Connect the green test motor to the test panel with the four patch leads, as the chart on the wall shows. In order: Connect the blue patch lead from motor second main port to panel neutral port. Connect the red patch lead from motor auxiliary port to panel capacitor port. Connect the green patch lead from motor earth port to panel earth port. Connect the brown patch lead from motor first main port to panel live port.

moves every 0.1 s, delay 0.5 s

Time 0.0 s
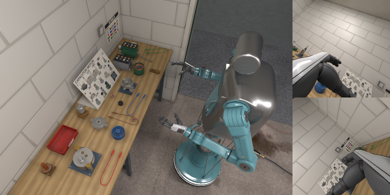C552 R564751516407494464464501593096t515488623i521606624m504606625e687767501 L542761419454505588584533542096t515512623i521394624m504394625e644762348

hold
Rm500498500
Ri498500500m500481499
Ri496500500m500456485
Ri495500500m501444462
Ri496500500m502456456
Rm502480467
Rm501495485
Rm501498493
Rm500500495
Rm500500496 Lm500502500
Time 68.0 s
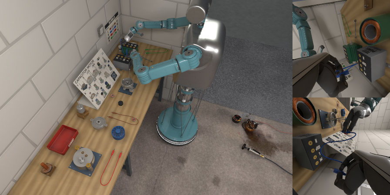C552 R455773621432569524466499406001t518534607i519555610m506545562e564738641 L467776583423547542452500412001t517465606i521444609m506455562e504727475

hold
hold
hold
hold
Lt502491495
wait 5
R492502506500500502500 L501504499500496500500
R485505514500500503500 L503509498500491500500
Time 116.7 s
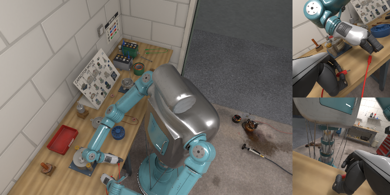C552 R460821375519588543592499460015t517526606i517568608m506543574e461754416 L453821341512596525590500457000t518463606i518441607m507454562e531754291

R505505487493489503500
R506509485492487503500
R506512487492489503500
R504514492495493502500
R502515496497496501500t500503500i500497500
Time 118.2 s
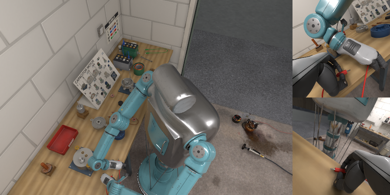C552 R462831368507594533598500479002t518534604i519559605m506543573e467752404 L453821341512596525590500457000t518463606i518441607m507454562e531754291

R495476499t500507497i502491497m500500497e480495520 L494474477496496502500
R491469498498501500500m500500497e477491522 L494470475492496504500
R484463497493504501500t500508495i502490495m500500497e475489529 L495471477487497505500
R478460495489507502500e476489533 L495474481484498506500t502490494i503511492m500501501
R474461494487509504500t501510495i501489495m500501498e478488533 L494475485482498507500t501491495i502510493
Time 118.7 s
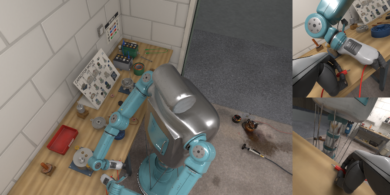C552 R462829368507594533598500479000t519537604i519558606m506543568e465752407 L452819338512596525591500458000t518463606i518442607m507454562e532752289

R472464493486510504500e483491530 L495476485482498507500
R468465492485510505500e487491525 L495475486482498507500t501489495i500512493
R465466492486510505500m500501499e489490520 L495476488482497506500t501491496i502510494
R463467491487511506500t501511494e489488516 L495476490482497506500
R462468491488511506500e490487512 L495477491482498506500t501490495
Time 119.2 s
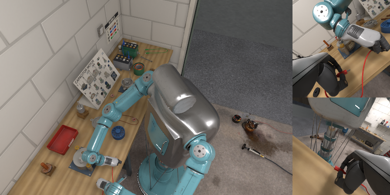C552 R453809365505598520595501470000t518537605i519558607m506544564e452747422 L448803325501600502593500464000t519464606i521442607m507455563e533744282

R462468490488511506500e492486509 L495478493482498506500
R461469490489511506500 L495479495482498506500
R462471491489512507500 L496480497482498505500
R464474492490513508500 L496481498482497505500
R471479493491512508500 L497484500483497505500
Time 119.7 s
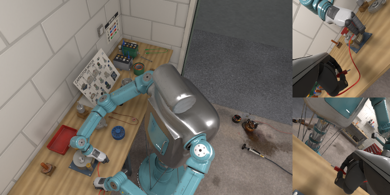C552 R436793360497600497589501454000t518536606i519557607m506545562e446741432 L446791318490596473595500468000t518464606i518442607m507455563e531739280

R478484494492510507500 L497485502485498504500
R485489496493509506500 L496483505490497502500
R490493498495507505500 L496482507495495501500
R495497499497503503500 L497487505e489493506
hold
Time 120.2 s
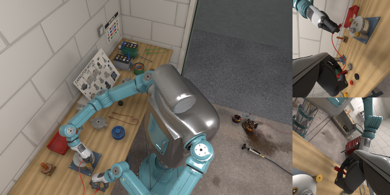C552 R415777355481596479576500434000t518536606i519557607m506545562e443735436 L443779315482579441596501472000t518464606i518442607m507455563e524736284

hold
hold
hold
hold
R497493496498503502500 L498496501498502500500
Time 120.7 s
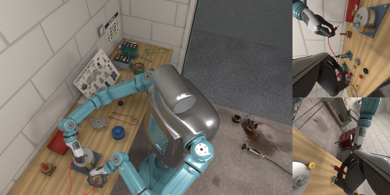C552 R410773353472592473569500428000t518536606i519557607m506545562e443736439 L441772317484572433597500477000t518464606i518442607m507455563e519734287

R493484492497506503500 L494489502496504501500
R488474488496508504500 L490480505494506502500
R485468484496508504500 L486473507492508502500
R482463482497508505500 L484468507492508503500
R482463482497508505500e495476485 L483467507493508503500
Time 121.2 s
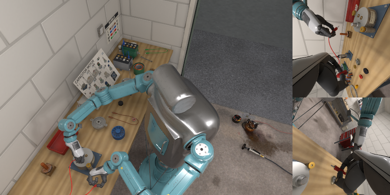C552 R409772353471592473568500427000t518536606i519557607m506545562e443736439 L441772317483572432597500476000t518464606i518442607m507455563e519733287

R484465483497508505500 L485470506493507503500
R485469485497507504500t501512493i502489493 L487474506493507503500
R489477488497506504500t501511494i502490494 L491481505494506503500
R492483492497506504500 L494487502496505502500e498490500
R496491496 L497494501498503501500
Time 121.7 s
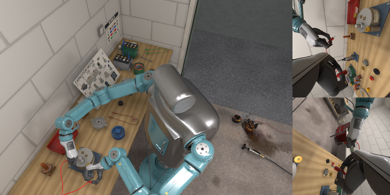C552 R401756345460587473557500418000t518536606i519557607m506545562e441728434 L433757320471562427593500464000t518464606i518442607m507455563e514726289

hold
hold
hold
R500500500
hold
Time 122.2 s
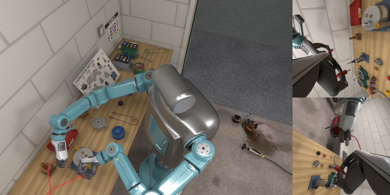C552 R395744339452583473548500412000t518536606i519557607m506545562e441721430 L429748322462554425589500455000t518464606i518442607m507455563e512721290

B499499499
B495496494
B487491485
B477484474
B467478463
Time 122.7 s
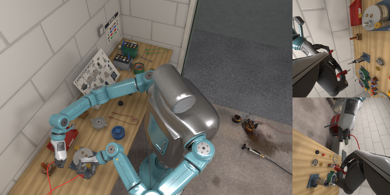C552 R395744339451583473548500412000t518536606i519557607m506545562e441721430 L429748322462554425589500455000t518464606i518442607m507455563e512721289

B459473455
B454469448
B450466444
B447465441
B446466440
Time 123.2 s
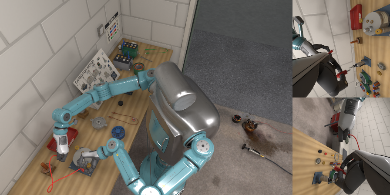C552 R396744361450583477541500409000t518536606i519557607m506545562e449721448 L428748341456554428585500448000t518464606i518442607m507455563e510721303

B448467442
B452469446
B457471452
R499501498501501500500 L499501499500500500500 B464476459
B472481468
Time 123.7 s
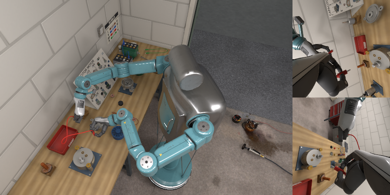C552 R411744423446583488520500402000t518536606i519557607m506545562e481721496 L438748397442554439572500431000t518464606i518442607m507455563e509721342

B481487478
B491493489
B499495494
R497501499 B504489489
B506477478
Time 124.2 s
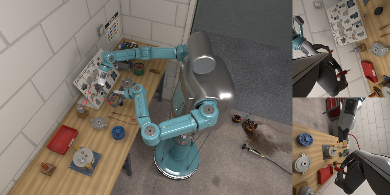C552 R432744470444583499502500400000t518536606i519557607m506545562e513721529 L454748439432553450559500420000t518464606i518442607m507455563e514721372

B507465467
L501499506 B509455458
B510447450
B511442444
B512439441
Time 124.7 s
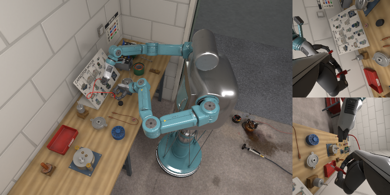C552 R434744480444583502498501400000t518536606i519557607m506545562e518721540 L454748448430554453556501417000t518464606i518442607m507455563e511721383

B512437440
B511438441
B511441444
B510447449
B509455456
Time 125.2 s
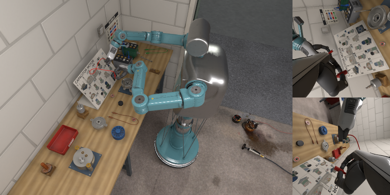C552 R438744538446583512480501402000t518536606i519557607m506545562e533721583 L453748503422554467540500408000t518464606i518442607m507455563e495721431

B508464464
B506474474
B503485486
hold
hold
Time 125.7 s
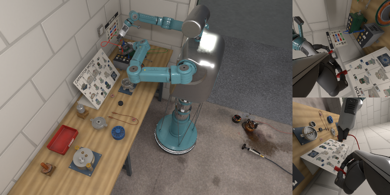C552 R458744608450583523458500409000t518536606i519557607m506545562e558721625 L464748571417553485518500402000t518464606i518442607m507455563e489721484

hold
hold
hold
hold
Rt502511494
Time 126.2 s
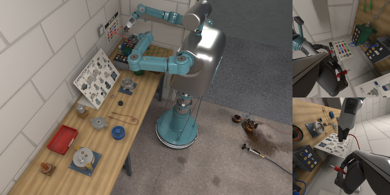C552 R465744621451583526454500411000t518536606i519557607m506545562e565721634 L469748584416553489513500401000t518464606i518442607m507455563e489721497

hold
hold
hold
hold
R500502503502500504500 L497504505500504500500
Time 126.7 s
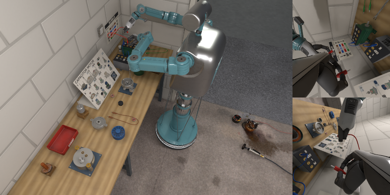C552 R464744621451583526454500411000t518536606i519557607m506545562e565721634 L469748584416553489513500401000t518464606i518442607m507455563e489721496

R499505507504500508500 L494510512500509500500
R498512515506500512500 L490520522500512500500
R497518522508501515500 L486528530500513500500
R496526528508501517500t502512494i502489494 L485535533500513501500t502489494
R496533531508500517500t502511494i501490494 L485538532500513501500t502486492i503513492
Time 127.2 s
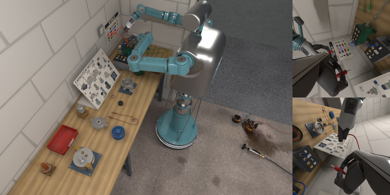C552 R464744622449582527453500411000t519536606i519557607m506545562e566722635 L469748585416553491511500401000t518464606i518442607m507455563e489721496

R496542530509500516500t502512494i500488493 L487543528500512500500t502484490i503515490
R496547527508500515500t502511494i497489493 L489546524501510500500t503481488i504517488e511517516
R497551521506501511500t502512493 L492549519501507500500t503479486i504519486e514522517
R498552515504501506500t501512494 L494550514t503477484i504521484e518526517
R499547509t501511495i502490495 L497546508500502500500
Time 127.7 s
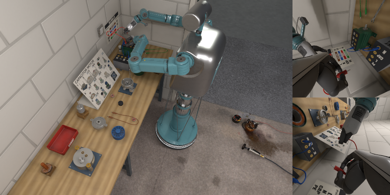C552 R462753632432564536453500412000t519536606i523557607m506545562e575734639 L462761598415553507491500400000t519464606i518442607m507455563e492727500

R499539504 L499538505t503476484i505522484
R499529501 L500527502
R500519500 L500519501t503479487i504519487m500499499
R500510500 L500510500t502483489i503516489m500499498
Lt501486491i503513493
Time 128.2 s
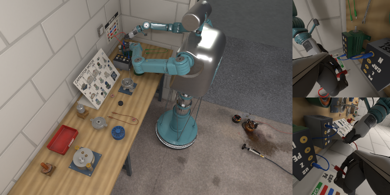C552 R460778644422546543452500412000t520536606i519557607m506545562e577748632 L457786609417553518479500402000t519464606i519442607m507455563e500739509

Lt500488493i502511494
Lm500500501
hold
hold
hold
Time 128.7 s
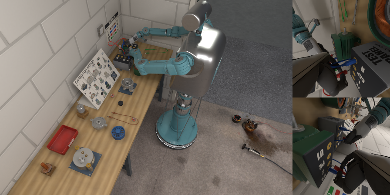C552 R460789645422546543452500412000t520537606i520557608m506545562e575751627 L457797610417553519478500402000t519464607i519442607m507454561e504744511

hold
hold
L501502499
R500501500 L502503498
R500502500 L503505498
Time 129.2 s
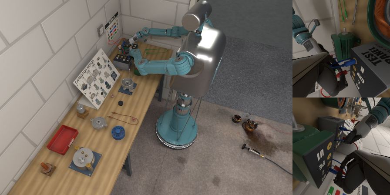C552 R460789645422546543452500412000t520537606i520557608m506545562e575751627 L457797610417553519478500402000t518463606i518442608m507454562e504744511

R500502500 L502506499
R500503500 L502506500
R500503500 L501504500
R500504500 L500504500
R501504500 L500505499
R503503499 L500505499t501487492i502513493m500501501
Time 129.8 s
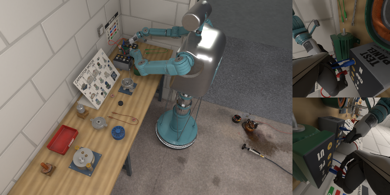C552 R460789645422546543452500412000t520537606i520557608m506545562e575751627 L458798609417553519478500402000t518463606i518442608m507454562e504745511

R504503498i501489493 L500505499t502484490i503515491
Rt501512493i501488492 Lt503482488i504517489
R502503500500500500500t501514492i501485490 Lt503479487i504519487
Rt502517490i500483487 Lt503477485i504521485
Rt503519488i502481486 Lt504475482i506523483
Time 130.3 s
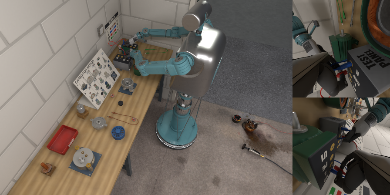C552 R460791645422546543452500412000t520537606i520557608m506545562e575752627 L459800609417553519478500402001t518463606i518442608m506454562e505746511

Rt504521486i504480485 Li505523482
Rt504523484i505479484
hold
hold
hold
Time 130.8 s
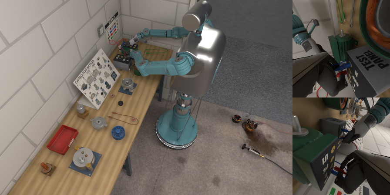C552 R461791644422546543452500412000t518537606i519557608m506545562e576753627 L459801609417553518478500402000t518463607i519442608m506454562e506747512

hold
hold
R502502499 L500502499499500494500
R504504498 L500502499497500487500
R504508498 L499503499496500484500
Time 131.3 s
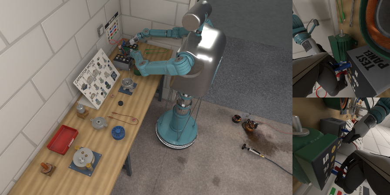C552 R461791644422546543452500412000t519537606i518557607m506545562e576752627 L459801609417553518478500402000t518463607i518442609m506454562e506747511

R503513499 L500503499497500484500
R502517500 L501505499498500490500
R502519500 L502509499
R502522500 L502515499
R501520500t504522484 L500519500500500499500
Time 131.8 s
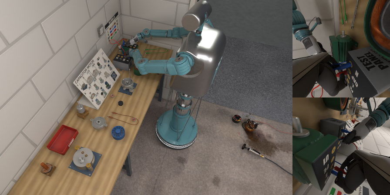C552 R462793644422545543452500412000t518537606i518558608m506545562e577753627 L459802609428567516478500402000t518462607i518441609m506455563e503741513

R502521501 L499519500t505475481i506525481
R503521502 L499519500
L499520499
L499519497
R501519501
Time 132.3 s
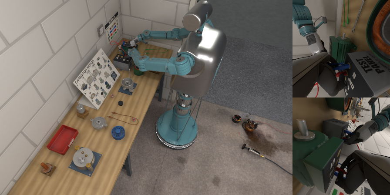C552 R462795644421544543452499412000t516537605i518558608m506545562e575754624 L459804609431571516478501402000t516463606i518441609m506455563e504739516

L499517498
hold
hold
R502511502 L499510499
R502505502 L499504499
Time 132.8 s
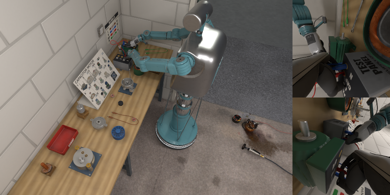C552 R462795644421544543452499412000t514538604i518558608m506545562e574754624 L459806608432571517478502402000t513462605i518441609m506455563e505741516

R502501501 L499501499
R502499501 L499499499
hold
L499499499
hold
Rt504517489i504482488 L499500499t507476483i506525481
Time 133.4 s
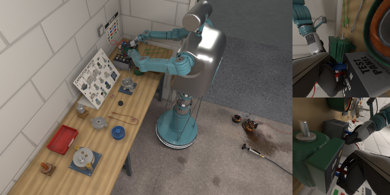C552 R462795644422546542452500412000t515538605i518558608m506545562e576754625 L459806608432572516478501402000t514462606i518441609m506455563e504740515

Rt501506497i501493497 Lt505483489i504518486m500500502
Rt500499500i500501500 Lt504498497i501504494m500501506
Lt502510502i499493498m500503509
Rt500498500i500501499 L500501499t502512502i499491498m500501507
R500501501t500497500i500501499 Lt501514503i499491500m500500505
